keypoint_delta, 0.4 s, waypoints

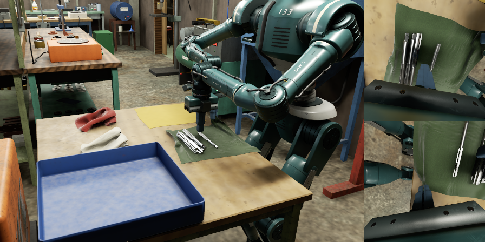R 136 471 1238, 8 99 -15, -72 -5 -69, 2. L 74 466 1103, 0 100 0, 92 0 40, 0. Base. Camera 518, 1 37 93, 100 -2 0

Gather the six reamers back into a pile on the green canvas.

R500500500497500497503500503 L521512510521500509480500491 B500500500
